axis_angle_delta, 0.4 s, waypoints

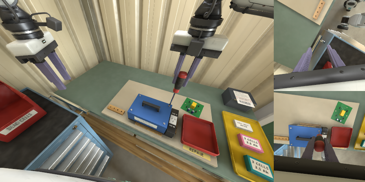R 457 -120 265, 0 0 -100, -33 -94 0, 29. L 400 350 257, 1 0 -100, -94 -34 0, 54. Base. Head 8 45. Camera 151 11 497, 70 10 -71, 14 -99 0

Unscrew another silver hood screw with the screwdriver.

right position: 0.0 0.0 0.1; rotation: 0.00 -0.01 -1.00 53.6; gripper: 0.0
left position: 0.0 0.0 0.0
base: 0.0 0.0 0.0
